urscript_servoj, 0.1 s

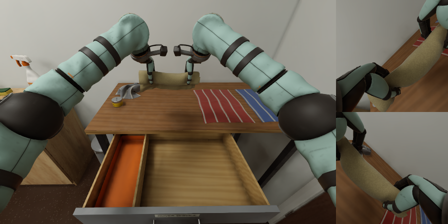R joints 110 33 -50 52 89 -100 70, 729 -81 339, 2 7 -100, 100 0 2, 14, tips 13 26 105, 18 52 105, 3 53 106. L joints 111 31 -50 49 89 -99 70, 729 65 338, 1 -7 -100, -100 1 -1, 10, tips 13 -30 105, 18 -52 105, 4 -53 105. Torso joints 142. Base. Head 0 21. Camera 231 0 544, 81 0 -59, 0 -100 0
servoj([1.9202, 0.5830, -0.8648, 0.9039, 1.5603, -1.7464, 1.2291]) # right
rq_move(212) # right
set_thumb([0.013, 0.026, 0.105]) # right
set_index([0.018, 0.052, 0.105]) # right
set_middle([0.003, 0.053, 0.106]) # right
servoj([1.9377, 0.5430, -0.8677, 0.8619, 1.5529, -1.7351, 1.2155]) # left
rq_move(223) # left
set_thumb([0.013, -0.030, 0.105]) # left
set_index([0.018, -0.052, 0.105]) # left
set_middle([0.004, -0.053, 0.105]) # left
set_torso([0.142])
set_base([0.000, 0.000, 0.0000])
set_head([0.0000, 0.3589])

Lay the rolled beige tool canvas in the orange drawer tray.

servoj([1.8853, 0.5511, -0.8232, 0.8724, 1.5057, -1.7349, 1.2034]) # right
rq_move(225) # right
set_thumb([0.013, 0.029, 0.105]) # right
set_index([0.018, 0.050, 0.105]) # right
set_middle([0.003, 0.051, 0.104]) # right
servoj([1.9088, 0.5022, -0.8149, 0.8072, 1.5000, -1.7292, 1.1767]) # left
rq_move(231) # left
set_thumb([0.013, -0.032, 0.104]) # left
set_index([0.018, -0.051, 0.105]) # left
set_middle([0.004, -0.052, 0.105]) # left
set_torso([0.148])
